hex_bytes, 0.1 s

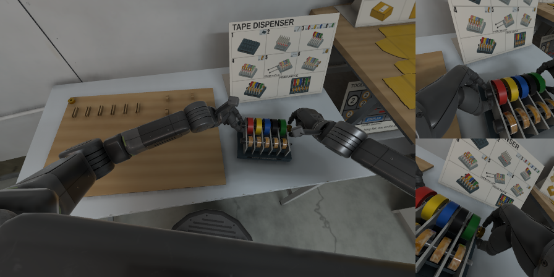R 298 556 366, -12 97 21, 7 -20 98, 18, tips 15 24 124, 15 70 126, 7 44 69, -10 41 62, -22 40 56. L 119 560 383, 66 74 -15, -7 -13 -99, 15, tips 15 -26 125, 15 -69 126, 7 -42 70, -10 -41 60, -22 -39 55. Base. Head 7 58. Camera 622, -1 87 50, 100 1 0

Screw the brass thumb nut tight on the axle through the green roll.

8007F87FB6C88027D0D1A8008008008008008008008008008017FF8148008008008007FA8016EA7FE715D9E80080080080080080080180380F800800800800800800800800800800800
